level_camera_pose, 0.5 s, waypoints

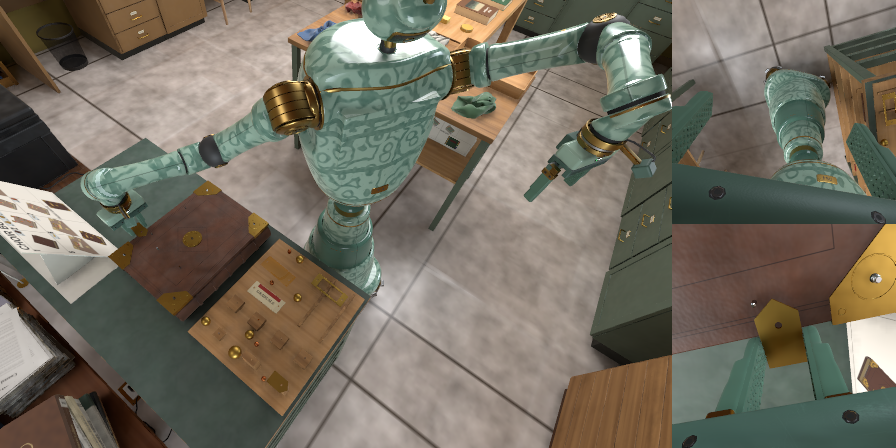R -536 896 534, -2 100 1, -59 -1 -81, 31. L 502 500 443, 0 100 -1, -91 0 -42, 110. Base. Camera 1008, 7 84 54, 100 -8 0
R366724384498600501441499419031 L626625361500600499409500458110 B500500500

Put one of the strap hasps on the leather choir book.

R372727385497600501441499419000
